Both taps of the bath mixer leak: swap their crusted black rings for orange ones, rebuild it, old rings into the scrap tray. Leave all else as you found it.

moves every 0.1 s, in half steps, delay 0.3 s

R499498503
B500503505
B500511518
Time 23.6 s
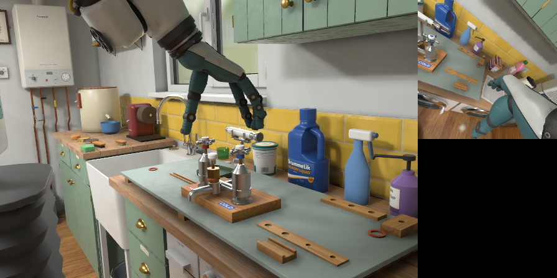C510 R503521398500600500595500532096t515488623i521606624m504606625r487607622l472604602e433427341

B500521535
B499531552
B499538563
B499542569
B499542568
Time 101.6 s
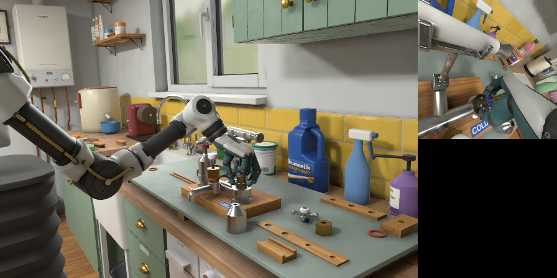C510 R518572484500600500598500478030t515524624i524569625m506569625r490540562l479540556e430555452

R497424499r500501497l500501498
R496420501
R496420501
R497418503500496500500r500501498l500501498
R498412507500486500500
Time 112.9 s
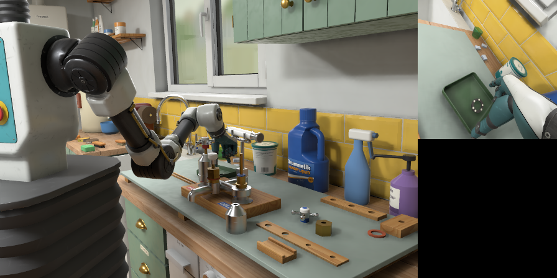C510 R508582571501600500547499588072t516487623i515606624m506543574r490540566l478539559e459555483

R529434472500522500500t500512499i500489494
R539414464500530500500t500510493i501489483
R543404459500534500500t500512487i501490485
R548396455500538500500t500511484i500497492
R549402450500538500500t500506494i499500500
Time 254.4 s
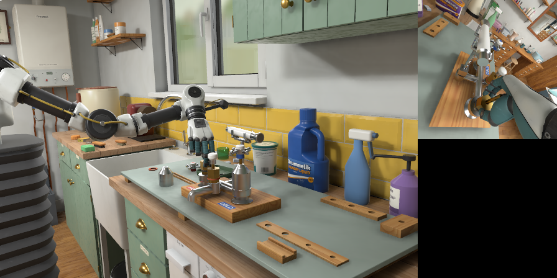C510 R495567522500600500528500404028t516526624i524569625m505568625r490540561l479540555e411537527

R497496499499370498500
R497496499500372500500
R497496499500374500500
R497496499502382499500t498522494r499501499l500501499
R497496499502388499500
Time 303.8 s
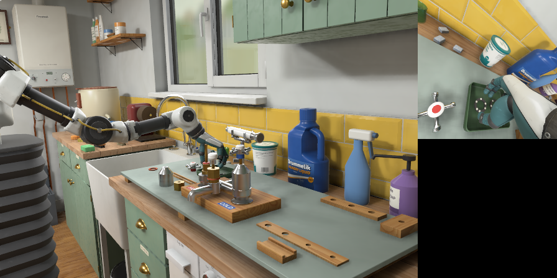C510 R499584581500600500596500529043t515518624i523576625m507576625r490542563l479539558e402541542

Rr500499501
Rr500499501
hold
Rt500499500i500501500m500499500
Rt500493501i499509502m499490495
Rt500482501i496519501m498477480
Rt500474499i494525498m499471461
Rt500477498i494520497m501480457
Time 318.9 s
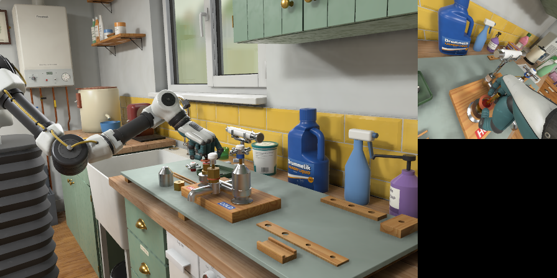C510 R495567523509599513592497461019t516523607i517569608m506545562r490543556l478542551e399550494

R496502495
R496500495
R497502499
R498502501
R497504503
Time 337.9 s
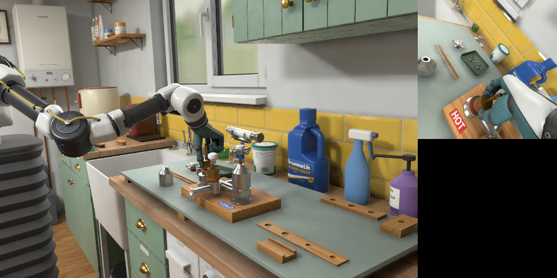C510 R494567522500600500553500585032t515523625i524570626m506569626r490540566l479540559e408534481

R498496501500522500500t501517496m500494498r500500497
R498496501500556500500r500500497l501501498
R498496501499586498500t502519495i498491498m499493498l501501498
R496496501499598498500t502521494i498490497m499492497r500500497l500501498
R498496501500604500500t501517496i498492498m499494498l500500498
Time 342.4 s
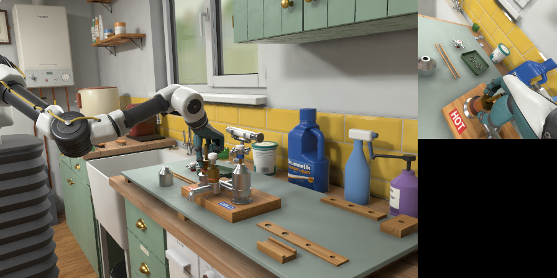C510 R494567522500600500552500585043t515518625i523576625m507575625r490540566l479539560e408534481

Rt500505500i500495500m500495500
R496496501t500500499i500500499m500495500
Rt501506498i500496499m500498499r500500499
Rt501515496i499492498m499495497r500500497l500500498
Rt502521495i499489498m499492497
R496494501500508500500r500500497l501500497
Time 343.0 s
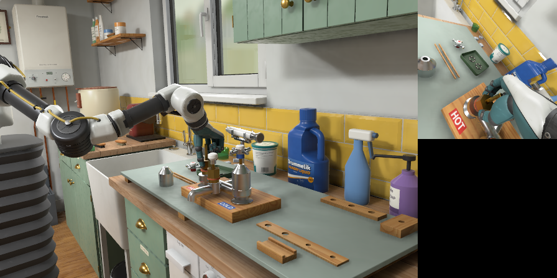C510 R494567522500600500553500585032t515522625i524569625m507569626r490540566l479539560e408534481

R496494501500538500500t502520495r500500497
R496496501500572500500i498489497l501501498
R496496501500594500500t503521494i498488496m500492497r500500497l500500498
R496496501500602500500l500500498
R499496503500608500500t504522494r500500497l500500498
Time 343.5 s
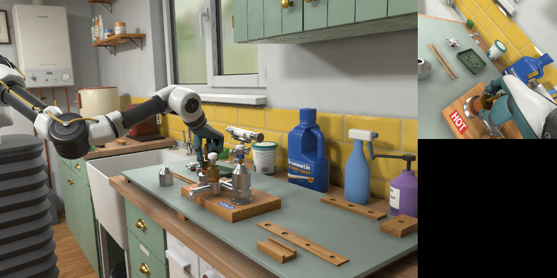C510 R494567522500600500564500577028t514525624i524568626m506568625r490540562l479539556e407535480

R499496503500616500500i498487497r500501497l500501498
R499494503499624498500l500501498
R499496503499628498500
R499496503498628501500
R499496503499628503500t504523493r500501499l500501499
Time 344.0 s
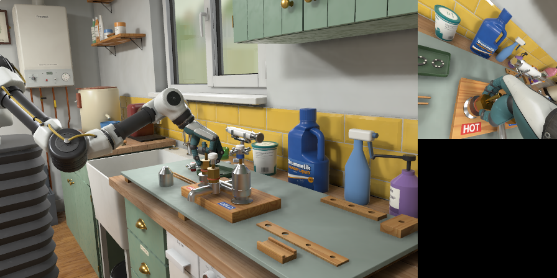C510 R494567522500600501600500500027t514525624i525567625m506567625r490541558l479540553e401546487

R498494501499624503500
R498494501498608501500
R498494501498594501500t505523493i497488496r499501499
R498494501498580501500
R498494501500554500500
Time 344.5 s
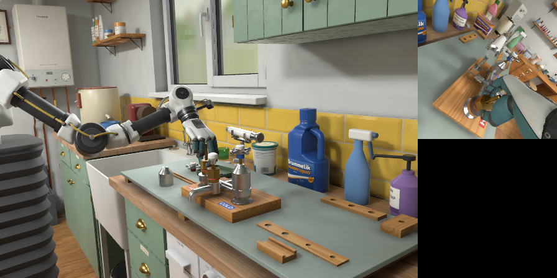C510 R494567522500600501552501415027t513525624i525567626m506567624r490542557l478542551e406545519

R498494501500526500500
Rt507523493
hold
hold
R496496501500500500500
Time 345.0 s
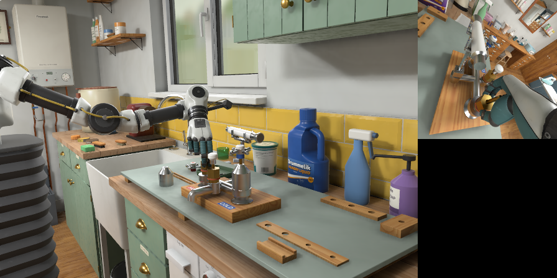C510 R494567522500600500508500400027t513525624i523567625m505567625r490542556l478542551e413531531

hold
hold
R497496499
Rt503515497i499491498m501495499
R497494499501496502500t501504500i500498500m500499500
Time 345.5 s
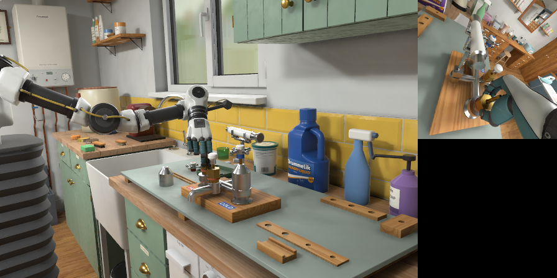C510 R494567522501600499507499400027t514525624i524568625m505567625r490542556l478542551e413531531

R499494498501494502500t500499500i500502500m500502500
R497496499501492502500t500497500i500504500m500504500
R498496501501484502500t500494500i500507500m500507500r500500501l500500501
R496498501501458502500t501495500i500506500m501507500r500500503l501498503
R496496501502432499500m501504500r500499503l500499503
R494498500502412499500t501499499m501501500r500498507l501498505
R496496499500396500500t501500500l500500503
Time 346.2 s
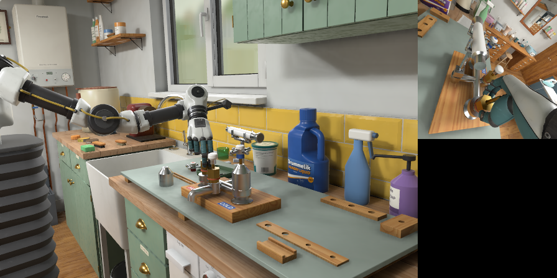C510 R494567522500600499512499401036t514521625i524572626m505572625r490542556l478542551e413532530

R496496499500384500500r500500504l500500503
R497494499500376500500r500500502l500500502
R498494501500376500500r500500502
R498496501500376500500
R497496503502378499500l501500501
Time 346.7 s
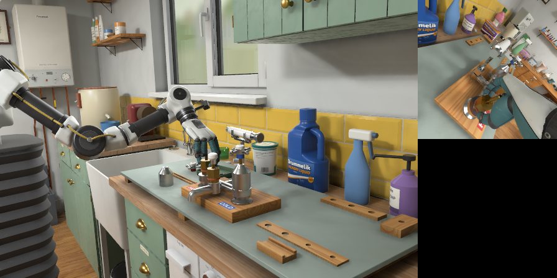C510 R494567522500600500575500434043t515518624i524575626m506576625r490540564l478540557e404548513

R496494501503380501500
R496494501503390501500
R498494501503396501500l500499501
R501494502504402501500
R501494502504420501500
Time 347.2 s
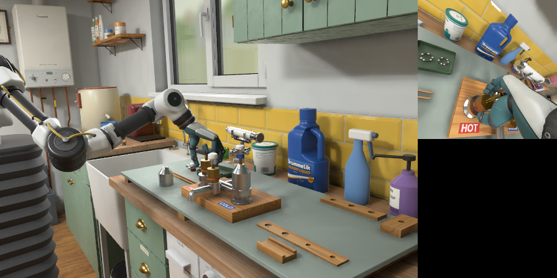C510 R494567522500600499596501529043t515518625i524575626m506576625r490540566l479540559e402543483

R500494500502452499500
hold
hold
hold
hold
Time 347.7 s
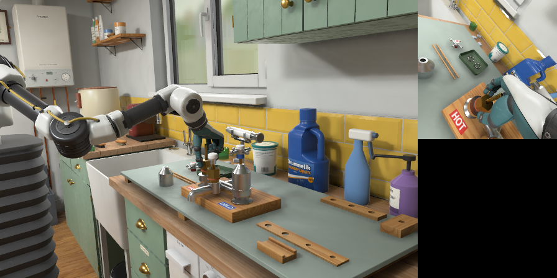C510 R494567522500600500554500584043t515518625i524575626m506576625r490540566l478539560e408534481

Rt500505500i500494500m500496500
Rt500511500m500490500
Rt500505500i500494500m500494501
R496496501t500505500i500499500m500495500
Rt500504499i500496499m500498499l501500499
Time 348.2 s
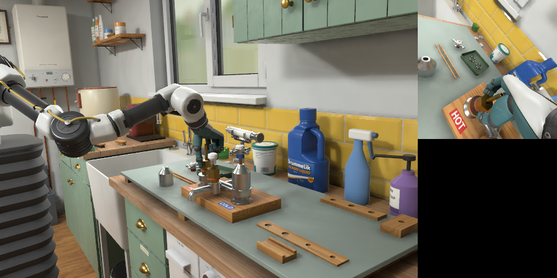C510 R494567522500600500553500585041t515519625i524574626m506575625r490540566l478539560e408534481

Rt501514496i499492498m500495497r500500498l501501498
Rt502521493i499488497m499491496r500500497l501500497
Rt502523493i498487497m499490496l501500497
R496496501500504500500m499489497r500500497l501500497
R496496501500532500500r500500497
R498496501500566500500l500500498
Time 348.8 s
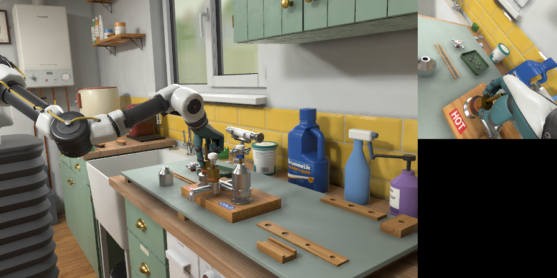C510 R494567522500600500553500585029t515526624i524570626m506569625r490540564l479539558e408534481

R496496499500592500500r500500497l500500498
R496496501499600498500
R498496501499604498500r500501497l500501498
R498496501500614500500
R498496501500620500500
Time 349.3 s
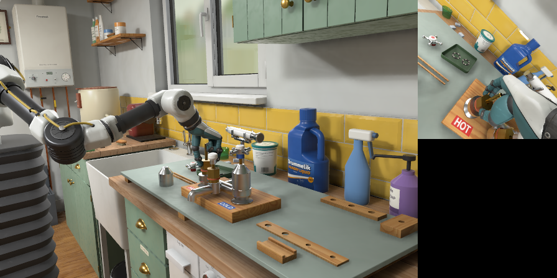C510 R494567522500600500584500555029t515526624i524570626m506569625r490540560l479539554e404538478

R498496501500626500500m500490496r500501498l500501499
R498496501498626501500
R498496501498628501500
R498496501498626501500r500502499l500501499
R496494501498614501500
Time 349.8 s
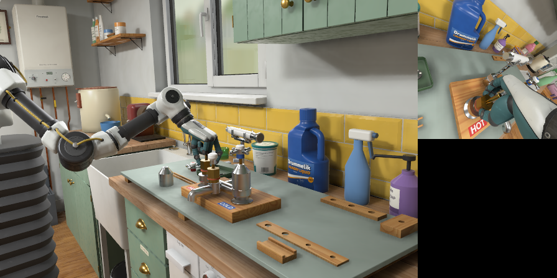C510 R494567522500600501593500463028t515525624i523569626m506568625r490541557l478541552e402549499

R496494499498596501500
R496494499498584501500
R496494499498558501500
R496494499500528500500
hold
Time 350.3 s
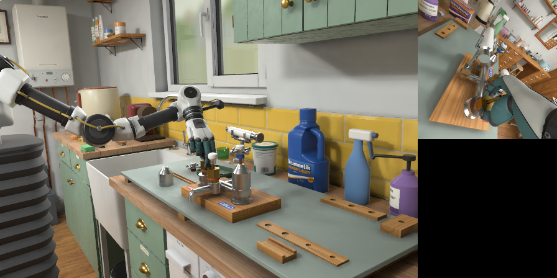C510 R494567522500600500527500404028t514525624i523569626m506568625r490543556l478542551e410539526

hold
R496494499500500500500
hold
Rt502514497i499493498m500494498
R496496501500498500500t500502500i500499500m500499500
R496496501500496500500t500498500i500502500m500502500
R496496501500494500500t500497500i500504500m500504500
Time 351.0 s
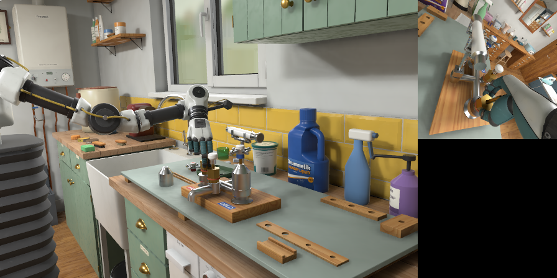C510 R494567522500600500508500400029t514525624i523569626m506569625r490543556l478542551e413531531

R496496499500484500500t500494500i500506500m500506500r500499501l500499501
R496498499500458500500t501495500r500499502
R496498499500432500500i500502500r500498506l501498505
R496496499500414500500r500499504l501499503
R497496499500396500500r500498506l501499506
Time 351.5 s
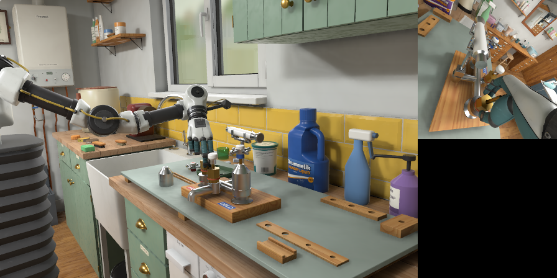C510 R494567522500600500516500401039t514520624i524575626m506574625r490543556l478541551e413532530

R497496499500384500500r500499505
R497496499500376500500l500499504
R496494501502376499500l500500502
R496496501502374499500r500500501
R496496501502378499500
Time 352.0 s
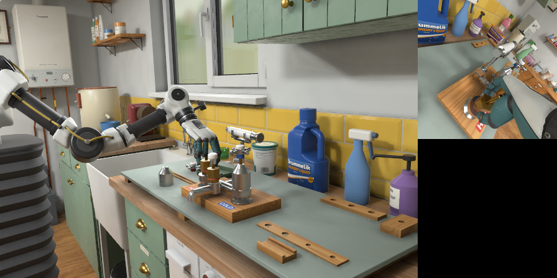C510 R494567522500600499582500442043t515518624i524576626m506576625r490540564l479539558e404548513

R496494501502382499500
R498494501503390501500
R498494501503394501500
R500496500503400501500
R501494502502420499500
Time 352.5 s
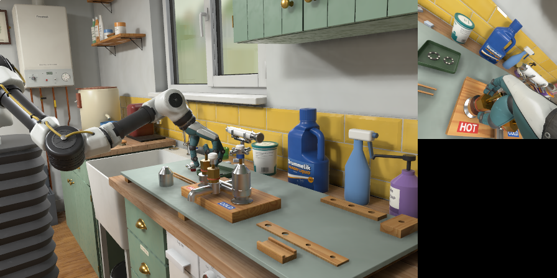C510 R494567522500600499593500538043t515518624i524576626m506576625r490540566l479539560e401543483

R501494502502454499500
hold
hold
hold
Rt500510500i500494500m500490500
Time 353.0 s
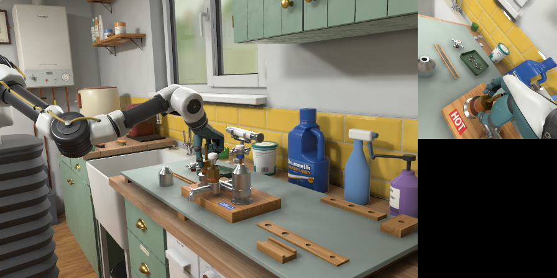C510 R494567522500600500553500585043t515518624i524576626m506576625r490540566l479539560e408534481

hold
Rt500505500i500494500m500495500
Rt500501500m500499500
Rt500509498i500496499m500495498r500500499l500500499
Rt501518496i499492498m499491497r500500497l500500497
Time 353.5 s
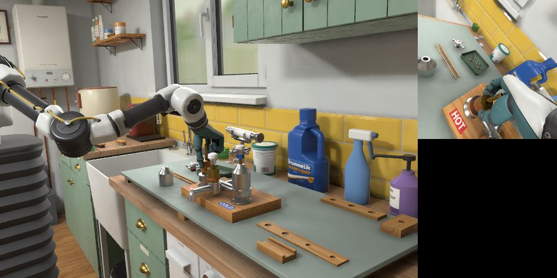C510 R494567522500600500553500585032t515522625i524571626m507569626r490540566l479539560e408534481

Rt501519495m499491497l501500497
Ri499492498m500491497r500500497
R498496501500516500500m500491497r500500497l501501498
R498496501500550500500l501500498
R498496501500580500500t501520495i499492498m500490497r500500497l500500498
R496496501499596498500t501522494i498491498m500489496l500500498
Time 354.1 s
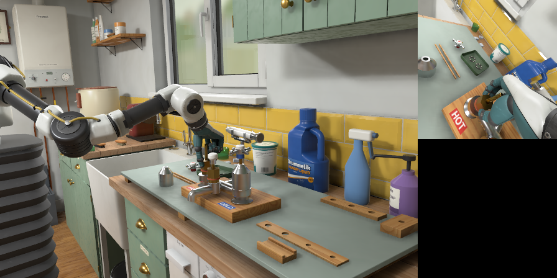C510 R494567522500600500553500585029t516524625i524568625m506568625r491540562l479539557e408534481

R498496501499602498500t501517496i499493498m500491497r499500497l500500498
R498496501500610500500t501518495i499492498r499501498l500501498
R498496501500618500500t502521494i499491498m499489496l500501498
R498496501500624500500t502523493i498490497m499488495r500501499
R498496501497628499500t502524493r500501499l500501499
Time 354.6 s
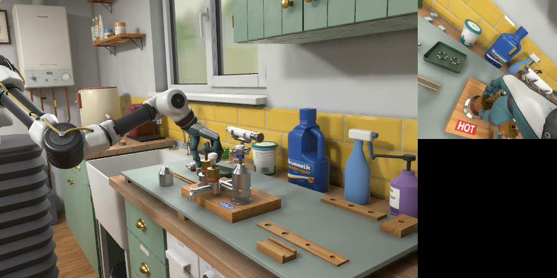C510 R494567522500600500595500532029t515524624i524568625m507568625r490540558l479540553e402541480

R498496501498630501500r500501499
R497496499498630501500r500501499l500501499
R497496499498620501500
R497494499498602501500
R496494499498588501500t503518495i499493498m500491497r500502499
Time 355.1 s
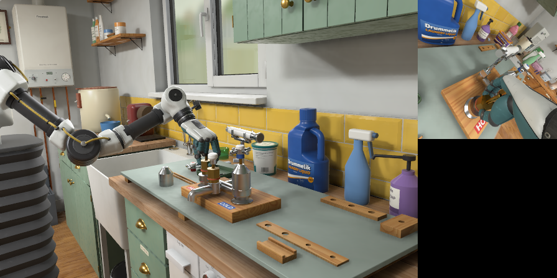C510 R494567522500600501577501436029t514524624i524568625m506568625r490542557l478542551e403549509

R496494499498572501500t503517496i499494499
R496494499498546501500
hold
hold
hold
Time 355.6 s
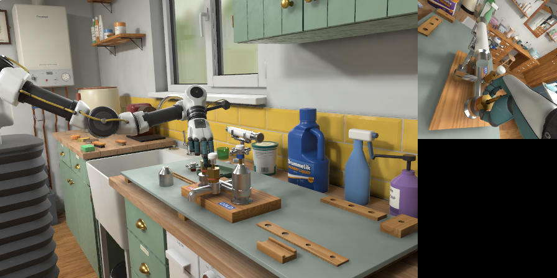C510 R494567522500600500511500401029t514524624i524568625m507568625r490543555l478542551e412533530

hold
hold
R496494499
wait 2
R496494499499498498500t502512498i499495499m499494498
R496494499499496498500t500503500i500499500m500499500
R496494499500496500500t500499500i500502500m500502500
R496496499500490500500t500497500i500504500m501504500
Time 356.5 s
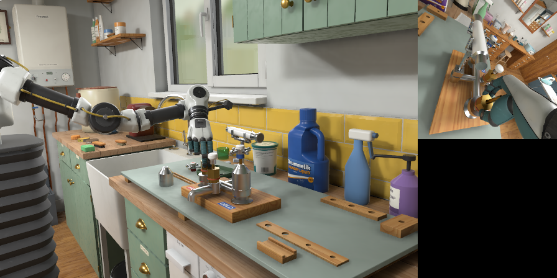C510 R494567522499600500508500400029t515524624i524568625m507568625r490544555l478542551e414530531

R496496501500466500500t500494500i500507500m500507500r500499501l500500501
R496498499500436500500m500506500r500498504l500498504
R496496499500414500500t500497500r500496505l500499503
R496496499500398500500t500500499i499501500m500501500r500498506l500499504
R496496499502386499500i499500500
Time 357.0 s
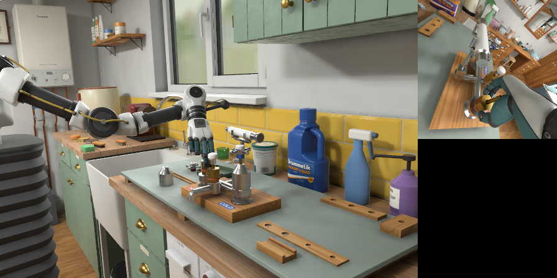C510 R494567522500600500523500403040t515519625i524574626m507574626r490543556l478542551e412534529

R496496501500378500500t500501500r500499503l501498504
R496496501500376500500r500500502
R499496503500374500500r500500502l501499503
R498496501502376499500r500500502
R496494501502382499500r500500502
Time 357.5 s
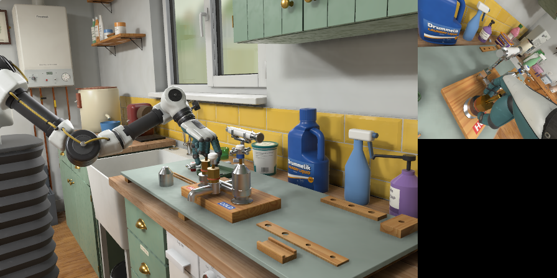C510 R494567522500600499590500456043t515518624i524576626m507576626r490540563l478539557e403549508

R496494501503388501500
R498494501503396501500
R500494500503400501500
R500494500504414501500
R501494502502446499500
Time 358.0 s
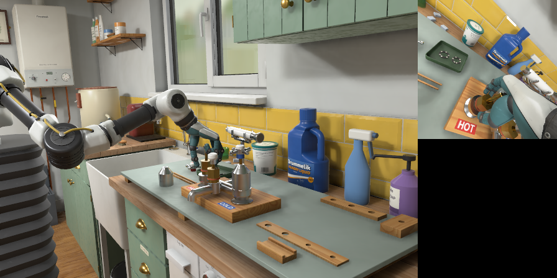C510 R494567522500600499586501551043t515518625i523576626m507576626r490540566l479539559e402541480

R498496501502478499500
R496496501500496500500
hold
hold
hold
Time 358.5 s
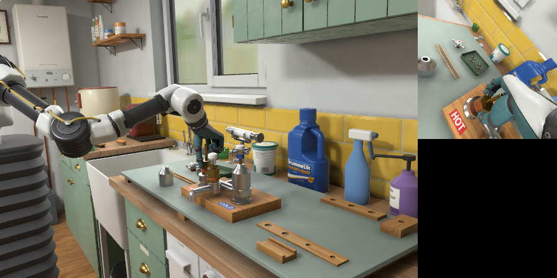C510 R494567523500600500553500585043t515518625i523576626m507576626r490540566l479539559e408534481

hold
R498498501
hold
R498498501
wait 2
R496496501t500503500i500497500m500497500
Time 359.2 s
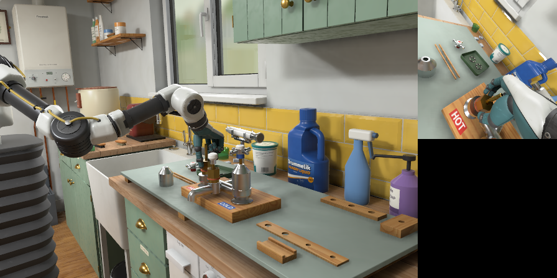C510 R494567522500600500553500585043t515518625i523576626m507576626r490540566l479539559e408534481

Rt500506500i500494500m500494500
hold
Rt500505500i500494500m500494500
Rt500502500i500499500m500498500
Rt501508498i500497499m500496498r500501499l500500499
Rt501513497i500495499m499494498r500500497l500500497
R496496501500526500500t501514496i499495498m499493497l501500497
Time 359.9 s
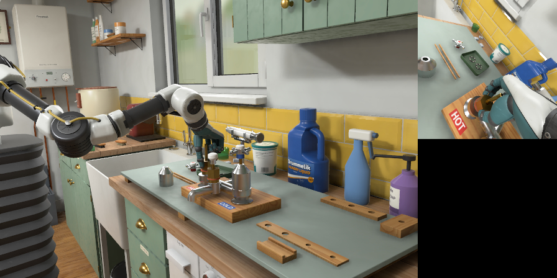C510 R494567522500600500553500585032t515522625i523569626m507570626r490540566l479539559e408534481

R496496501500560500500t501515496i499494498m500493497r500500497
R496496501500588500500t502516496i499493498m500493497r500500497l501501498
R497496503499600498500t502515497i499494499m500494498l500500498
R497496503499606498500t503516496i499493499m500492498r500500497l500500498
R497496503500610500500t503518495i499491498m500491497r500500497l500500498
R499496503500620500500t503521494i499490497m500490497l500501498
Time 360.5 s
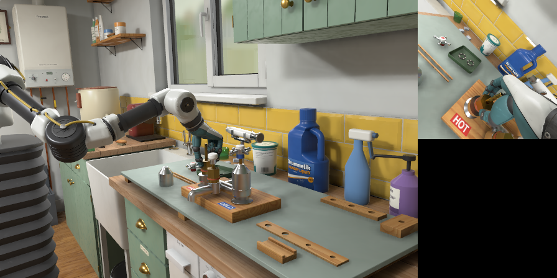C510 R494567522499600500576501565029t514525624i524568625m506569625r491540562l479539556e404537478

R499496503500626500500r499501498l500501498
R499496503498628501500t503521494
R499496503498628501500r500501498l500501499
R499496503498628501500
R499494503498614501500
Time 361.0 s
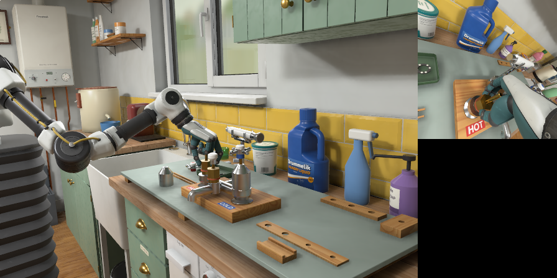C510 R494567522500600501597500477028t514525624i524567625m506568625r490540558l479540553e401549497

R497494503498598501500t505521494i498491498r499502499l500501499
R498494501498586501500
R496494501500566500500
R496494501501536502500
hold
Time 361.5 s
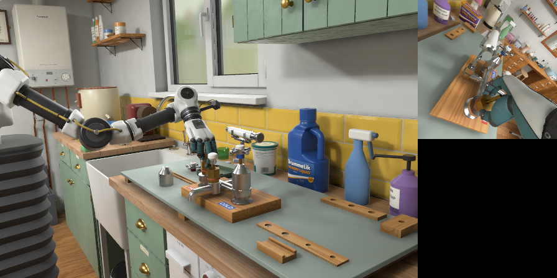C510 R494568522500600500537500407028t513525624i524567625m506569625r490541556l478541551e409540525

hold
hold
R496494501500496500500t502511498i499495499m500495499
Rt499500500i500499500m500499500
R496496501500494500500t500498500i500502500m500502500
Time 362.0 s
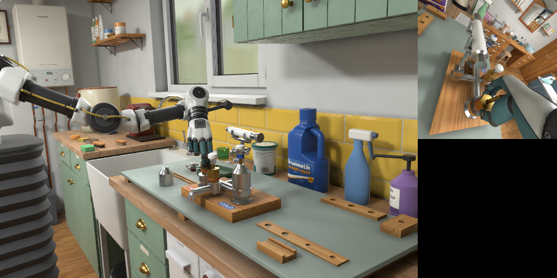C510 R494568522500600500507500400028t514525624i524568625m506569625r490543556l478542551e414530531

R496496501501490502500t500496500i500504500m500504500
R496496501501466502500t500494500i500506500m500506500r500499502l500499501
R496496501500438500500t501495500i500505500m501506500r501497503l501497503
R496498499500418500500t501497500r500498506l500499504
R496498499500402500500m500501500r500499504l500499503
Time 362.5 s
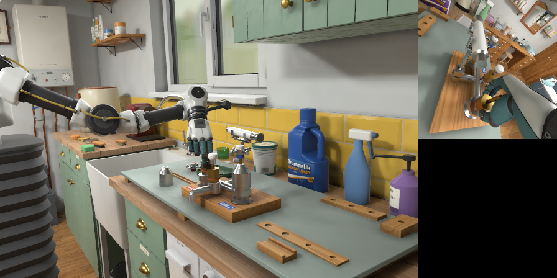C510 R494567522500600500511500401033t514522624i524570625m506571625r490543556l478542551e413532531

R497496499502388499500m500499500r500500503l501499506
R496496501502378499500r500500502
R498494501500376500500r500500502
R498494501500374500500r500500502
R496496501502376499500t500501500r500500502
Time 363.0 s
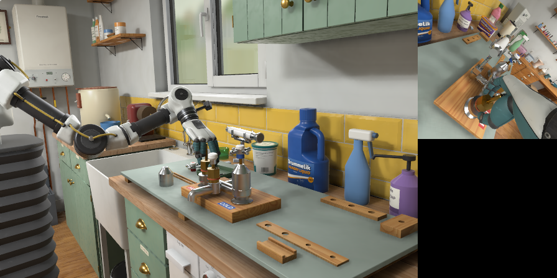C510 R494568522500600500571500430043t515518624i524575625m506576626r490540562l478539556e405547515

R496496501502382499500r500500502
R496494501503388501500
R498494501503394501500
R500494500503398501500
R500494500502410499500
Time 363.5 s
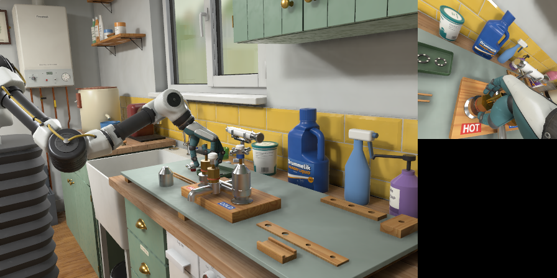C510 R494568522500600499597500524042t515518624i524575625m506576626r490540565l479539559e401545484

R501494502502442499500
R498496501502476499500
hold
hold
hold
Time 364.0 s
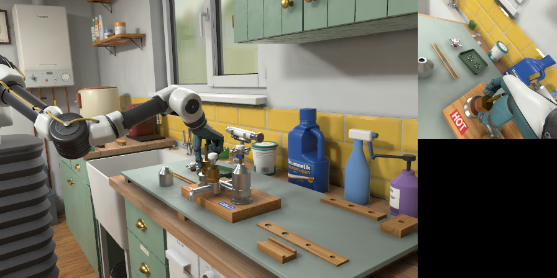C510 R494567523500600499554500584042t515518624i524575625m506575626r490540566l479539559e407534481

hold
Rt500507500i500495500m500495500
Rt500510500
Rt500505500i500495500m500494500
Rt500499500i500495500m500494500
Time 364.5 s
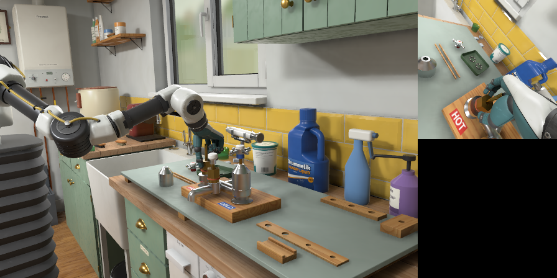C510 R494568522500600500553500585042t515519624i524575625m506575626r490540566l479539559e407534481

Rt500501500i500499500m500499500
Rt501511498i499495499m500496498r500500499l500501499
R496496501t502521495i499492498m500493497r500500497l500500497
Rt502525492i498489497m499491496
R496496501500508500500t502523493r500500497l501500497
